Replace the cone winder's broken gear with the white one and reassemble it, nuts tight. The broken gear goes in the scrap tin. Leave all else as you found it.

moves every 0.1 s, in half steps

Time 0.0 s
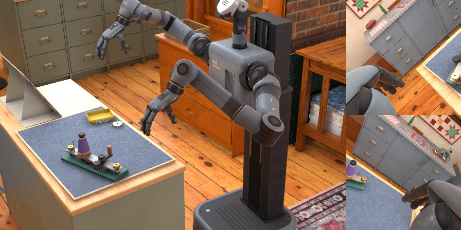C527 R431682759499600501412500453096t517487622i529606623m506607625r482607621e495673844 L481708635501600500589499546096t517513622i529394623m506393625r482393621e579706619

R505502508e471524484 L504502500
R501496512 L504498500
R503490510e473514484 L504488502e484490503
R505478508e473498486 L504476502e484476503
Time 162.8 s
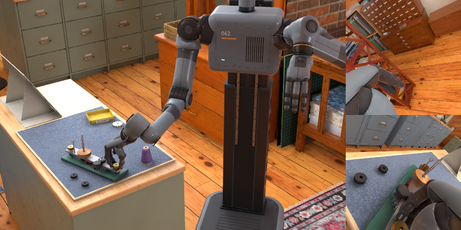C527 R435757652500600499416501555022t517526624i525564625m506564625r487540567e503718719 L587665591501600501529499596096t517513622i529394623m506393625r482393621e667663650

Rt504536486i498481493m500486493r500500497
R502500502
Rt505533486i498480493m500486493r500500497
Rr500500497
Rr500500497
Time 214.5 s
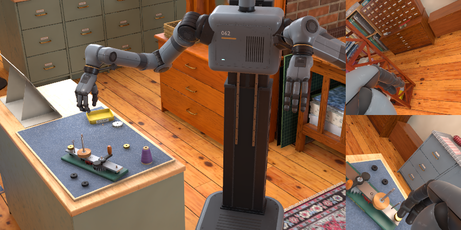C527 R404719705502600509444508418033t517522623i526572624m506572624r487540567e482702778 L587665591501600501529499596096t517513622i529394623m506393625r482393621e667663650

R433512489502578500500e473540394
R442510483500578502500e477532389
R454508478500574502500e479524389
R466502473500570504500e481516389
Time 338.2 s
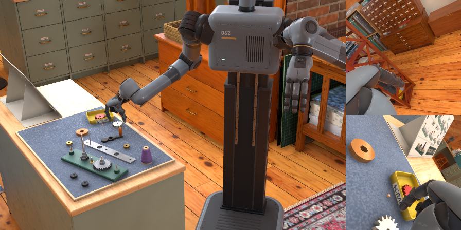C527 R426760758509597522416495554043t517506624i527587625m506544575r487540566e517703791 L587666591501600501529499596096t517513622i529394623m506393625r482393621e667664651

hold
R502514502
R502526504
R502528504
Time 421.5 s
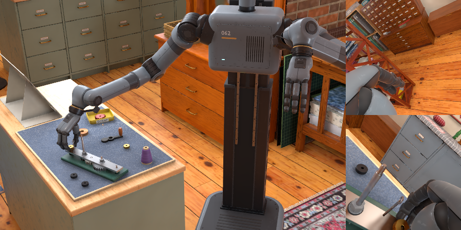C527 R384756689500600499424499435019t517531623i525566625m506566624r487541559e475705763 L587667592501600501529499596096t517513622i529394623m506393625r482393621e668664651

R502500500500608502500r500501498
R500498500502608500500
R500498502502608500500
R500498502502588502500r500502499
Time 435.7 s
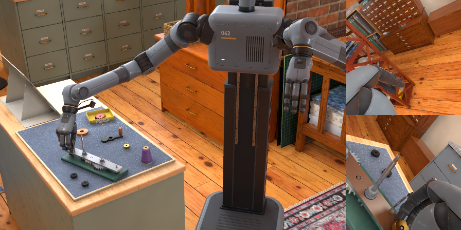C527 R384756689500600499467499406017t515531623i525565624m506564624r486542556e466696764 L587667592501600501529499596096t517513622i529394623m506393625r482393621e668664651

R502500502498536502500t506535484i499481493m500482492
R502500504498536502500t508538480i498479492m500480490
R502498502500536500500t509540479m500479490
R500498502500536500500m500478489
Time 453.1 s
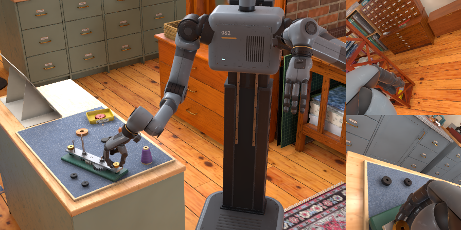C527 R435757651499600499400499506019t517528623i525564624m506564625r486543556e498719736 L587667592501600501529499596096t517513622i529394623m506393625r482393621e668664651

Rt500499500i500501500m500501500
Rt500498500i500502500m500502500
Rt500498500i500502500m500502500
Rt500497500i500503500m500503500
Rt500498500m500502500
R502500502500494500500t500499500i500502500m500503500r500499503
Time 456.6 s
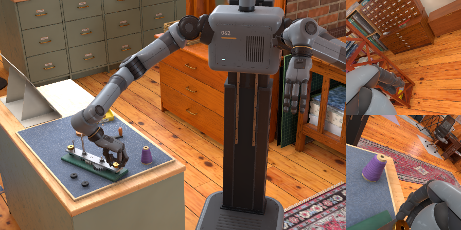C527 R435756651499600499599500486019t517529623i525565625m506565624r487540564e455686727 L587667592501600501529499596096t517513622i529394623m506393625r482393621e668664651

R502502504500574500500t501511497i500494498m500494498r500500497
R502502504500606502500i499493498
R502502504498616500500r500500497
R502502504498614500500r500500497
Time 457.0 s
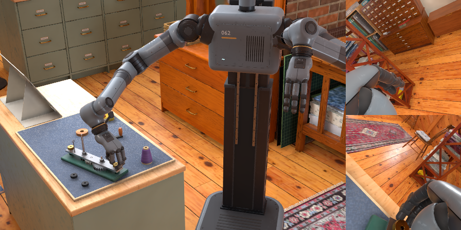C527 R435756651499600500561501421019t517530623i525565624m506565624r487540560e456689747 L587667592501600501529499596096t517513622i529394623m506393625r482393621e668664651

R502502502498606500500e533530562
R502502502498602500500r500501498e550550542
R502502502498602502500
R502502500498602502500e574576498
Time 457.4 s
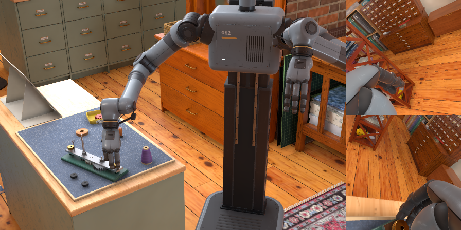C527 R435756651500600500488500401019t517529623i525565624m506564624r487541558e465696762 L587667592501600501529499596096t517513622i529394623m506393625r482393621e668664651

R502502500498604502500r500501499
R502502500498610502500
R502502500500614502500
R500502500500616502500
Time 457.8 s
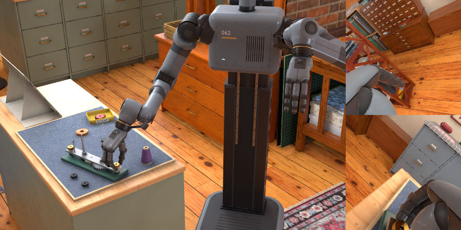C527 R435756651501600499425500433019t517529623i525565624m506564624r487542557e487714756 L587667592501600501529499596096t517513622i529394623m506393625r482393621e668664651

R500502500502616502500
R500502500502614502500e542520370
R502500500502578504500
R502500502502530504500t501511498i500496499m500497499r500501499
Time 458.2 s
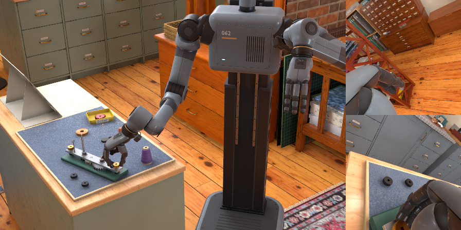C527 R435757651499600499400500506019t516528623i525564624m506564624r487542557e498720737 L587667592501600501529499596096t517513622i529394623m506393625r482393621e668664651

Rt501504499i500498499m500498499
R502500502502496500500t501500500i500501500m500500499r500499500
R500502502502460500500t501499500i500501500m500501500r500499501
R500502502500414500500t500498500i500502500m500502500
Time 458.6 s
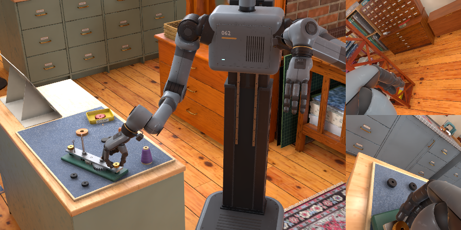C527 R435757651499600500401499485022t517526623i525565624m506565624r487542557e497719739 L587667592501600501529499596096t517513622i529394623m506393625r482393621e668664651

R502502506500390500500i500502500e440476577
R503500508500384500500
R500500506500384498500
R500502504498388498500i500501500m500502500r500499504
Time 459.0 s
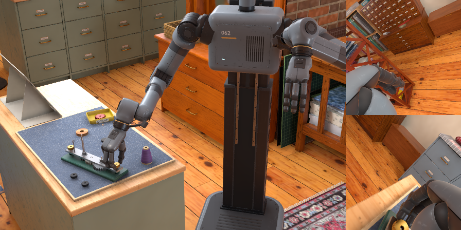C527 R435756651499600501448500415025t516525623i525567624m506566624r487542557e483711758 L587667592501600501529499596096t517513622i529394623m506393625r482393621e668664651

R500500502498392498500i500501500
R500500504500396498500r500499505
R498498504500398498500i500501500r500500504e412426453
R498498506500400498500r500500503
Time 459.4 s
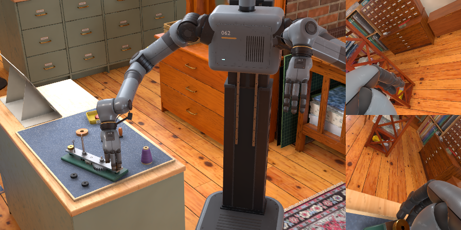C527 R435756651498600500514501401026t516526623i525568624m506568624r487541563e462694760 L587667592501600501529499596096t517513622i529394623m506393625r482393621e668664651

R500498504500398498500t501499500r500500503
R500498502500390498500
R500496502500386496500t500503500i500498500m500498500r500500502
R502496502500384496500t500504500i500496500m500496500
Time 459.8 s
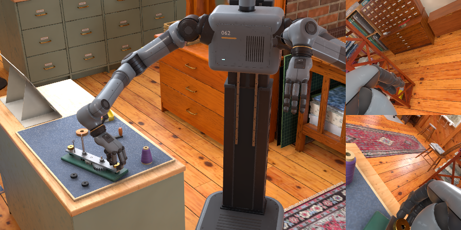C527 R435756651498600499581501442026t517525623i525568624m506568624r487541566e455688742 L587667592501600501529499596096t517513622i529394623m506393625r482393621e668664651

R504496502500394498500t500504500i500501500
R504496504502436500500t500501500i500501500m500501500
Rt501505498i500498499m500500499r500500498
Rt501510497i500495499m500497499r500500497
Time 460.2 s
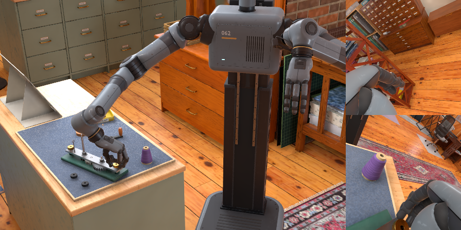C527 R435756651499600499599501488022t517528623i525567624m506566624r487541565e455686727 L587667592501600501529499596096t517513622i529394623m506393625r482393621e668664651

R502498506500510500500m500497499
R502500504500554500500t501507498r500500497
R504500504500596500500t502508498m500497499r500500497
R504500504498614500500t502506499m500498500
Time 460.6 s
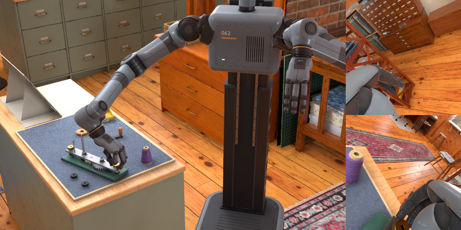C527 R435756651499600500582501443020t516529623i525567624m506565624r487541562e455688738 L587667592501600501529499596096t517513622i529394623m506393625r482393621e668664651

R502500504498616500500t502508498m500498499r500500497
R504500504498610500500t502509498i500496499e528524570
R504500502498604500500m500497499r500501497e546546550
R504500500498602500500t502510498i499494499m500495499e559562531
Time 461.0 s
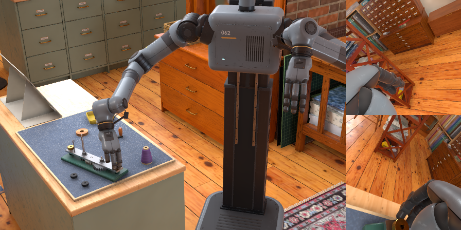C527 R435756651500600501514501401020t517530623i525567624m506565623r487541558e461693758 L587667592501600501529499596096t517513622i529394623m506393625r482393621e668664651

R506498500496602502500r500501498
R506498500498602502500r500501498
R504500498498606502500t502512497i499494499e594588450
R504500498498612502500
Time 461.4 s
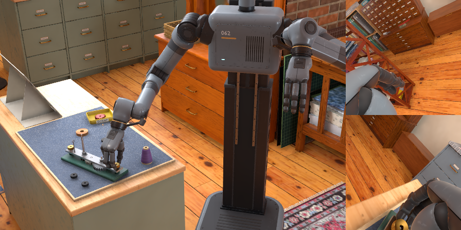C527 R435756652501600499440500420019t516529623i525566625m506563624r486542556e479709760 L587667592501600501529499596096t517513622i529394623m506393625r482393621e668664651

R504500498500616502500
R502500496502616502500
R502500496502616504500e550524370
R502500496500594504500
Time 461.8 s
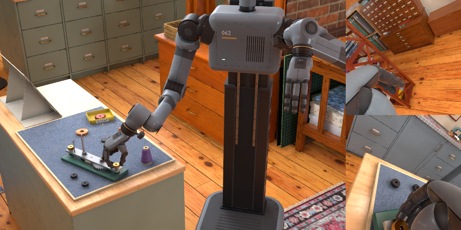C527 R435757652500600499400500493019t515529623i525565625m506563624r486542556e497719742 L588667592501600501529499596096t517513622i529394623m506393625r482393621e668664651

R502498498500548502500
R502498498502514502500t502507498i500497499m500498499
Rt501501500i500499500m500499500
R500500498500476500500t501499500i500501500m500501500
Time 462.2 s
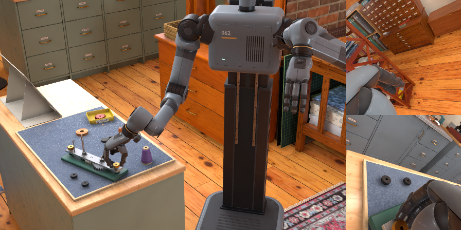C527 R435757652499600500400499507020t515528623i525565625m506564624r486542556e499720735 L587667592501600501529499596096t517513622i529394623m506393625r482393621e668664651

R500500500500430500500t501499500i500502500m500502500
R502500502500396500500t501499500i500503500m500502500e446482573
R502500504500386500500t500499500m500502500
R502500506500384498500
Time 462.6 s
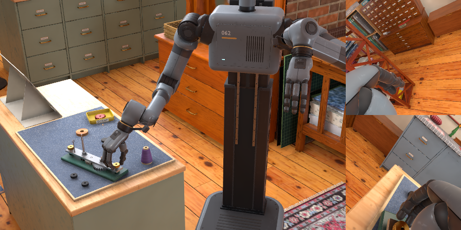C527 R435756651499600500425500434025t516525623i525568625m506566624r486542556e490716752 L587667592501600501529499596096t517513622i529394623m506393625r482393621e668664651

R500502504498386498500e395434544
R500500504498390498500m500501500r500499503
R498500504498394500500t501500500r500499505
R498500504498398498500m500501500r500499505e409426463
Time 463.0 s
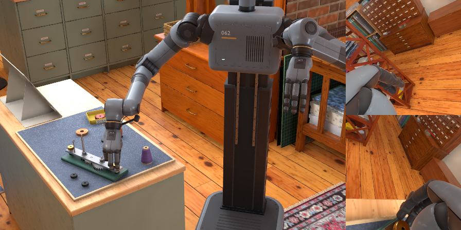C527 R436756651498600500497500400026t516525623i525569625m506567624r487541560e468699762 L587667592501600501529499596096t517513622i529394623m506393625r482393621e668664651

R496498504500400498500r500499505
R498496504500398498500m500501500r500499504e451468412
R498498502500394498500r500499504
R502498502500388498500
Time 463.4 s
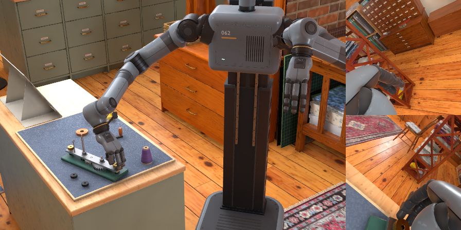C527 R435756651498600499568501427027t517525623i525569625m506568624r487540565e457690750 L587667592501600501529499596096t517513622i529394623m506393625r482393621e668664651

R502496502500384498500r500500502
R502496504500384498500
R504496504502418498500r500500501
R504496504502466500500
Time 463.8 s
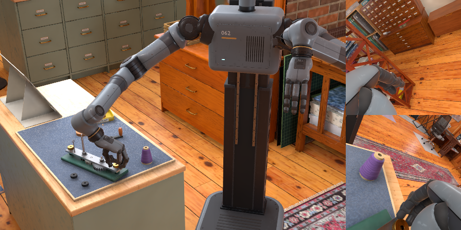C527 R435756650500600499599500486027t517525623i525569625m506568624r487540566e455687728 L587667592501600501529499596096t517513622i529394623m506393625r482393621e668664651

hold
R502498506500498500500
hold
hold
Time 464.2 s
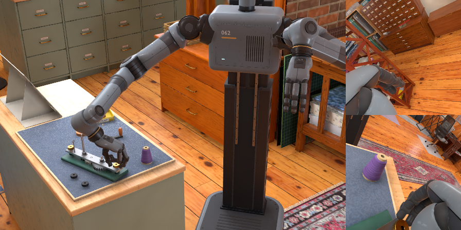C527 R435756651499600499599500488027t517525623i525569625m506568624r487540566e455687727 L587667592501600501529499596096t517513622i529394623m506393625r482393621e668664651

hold
hold
Rt500504500i500496500m500497500
Ri500495500m500496500
